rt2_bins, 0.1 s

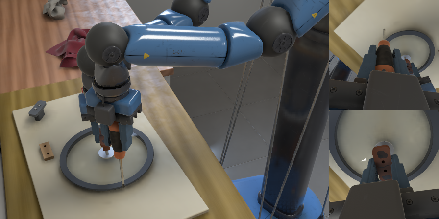R 539 -197 89, 0 0 -100, 86 -52 0, 27. L 607 -40 218, 0 0 -100, 40 -92 0, 29. Base. Camera 972 492 801, -54 -57 -62, -72 69 -1

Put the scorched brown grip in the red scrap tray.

0 127 128 132 128 128 128 253 128 128 128 128 128 128 202 128 128 128
